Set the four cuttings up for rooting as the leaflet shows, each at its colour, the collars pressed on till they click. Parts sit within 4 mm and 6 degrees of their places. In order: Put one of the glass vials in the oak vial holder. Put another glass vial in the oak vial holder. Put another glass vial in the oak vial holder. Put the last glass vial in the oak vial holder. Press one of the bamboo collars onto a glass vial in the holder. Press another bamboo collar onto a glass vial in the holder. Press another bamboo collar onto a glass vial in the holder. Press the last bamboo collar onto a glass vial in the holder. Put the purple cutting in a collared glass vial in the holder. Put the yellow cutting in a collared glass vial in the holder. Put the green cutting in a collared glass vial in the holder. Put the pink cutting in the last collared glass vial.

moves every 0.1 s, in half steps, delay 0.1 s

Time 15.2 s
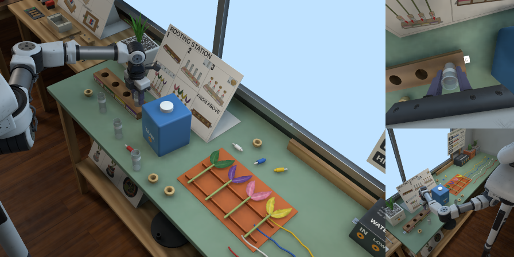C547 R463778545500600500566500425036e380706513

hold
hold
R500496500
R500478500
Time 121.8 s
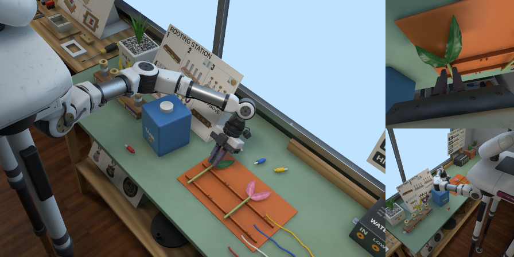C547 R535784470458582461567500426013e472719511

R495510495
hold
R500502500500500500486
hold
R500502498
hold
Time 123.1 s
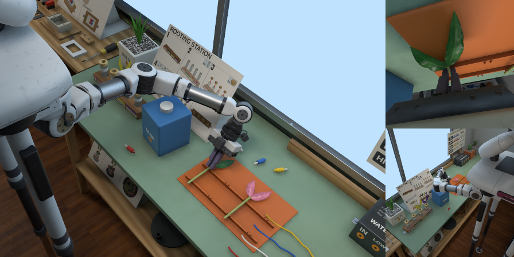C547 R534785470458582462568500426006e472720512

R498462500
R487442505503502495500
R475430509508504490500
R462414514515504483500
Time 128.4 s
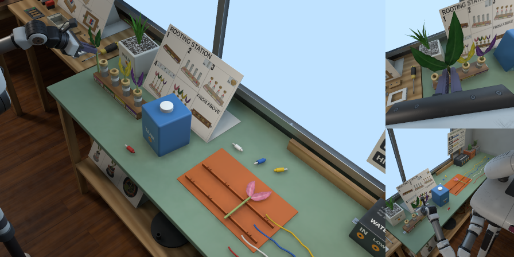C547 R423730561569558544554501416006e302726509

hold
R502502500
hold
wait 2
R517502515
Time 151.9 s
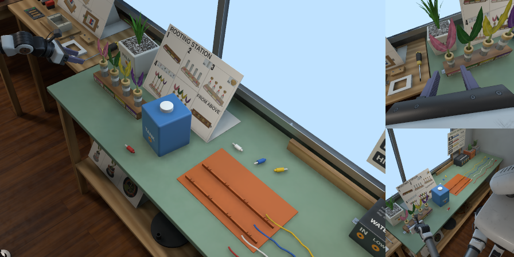C547 R403751576569557544554500416049e279723517

done
